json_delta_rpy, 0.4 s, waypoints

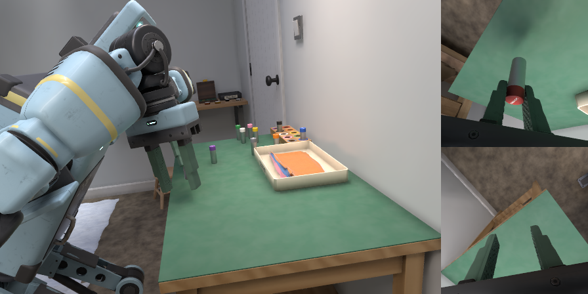R 398 -407 986, 14 -7 -99, -87 47 -16, 45. L 402 -68 915, 20 -43 -88, 91 42 0, 22. Base. Camera 433 -901 1178, 7 96 -27, 99 -11 -11

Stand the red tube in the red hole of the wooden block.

{"right": {"position": {"x": 0.2, "y": 0.1, "z": 0.0}}, "left": {"position": {"x": 26.2, "y": 12.8, "z": 38.9}, "rotation": {"roll": -0.1, "pitch": 0.0, "yaw": 7.2}, "grip": 0.16}, "base": {"forward": 1.0, "left": 1.5, "turn_left": 0.0}}
